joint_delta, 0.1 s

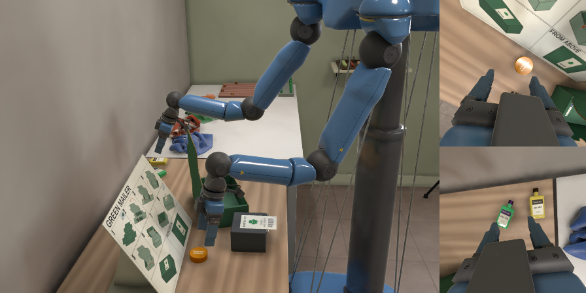R joints 30 27 74 3 -80 -8, 605 -504 117, 35 -13 -93, -37 -93 0, 63. L joints -4 20 86 -1 -93 2, 601 178 107, 22 -1 -98, -5 -100 0, 78. Torso joints 740. Base. Camera 881 1271 871, -27 -88 -39, -95 31 -4

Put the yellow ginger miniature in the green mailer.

R544521427518587462505 L473531426503540497501 B500500500
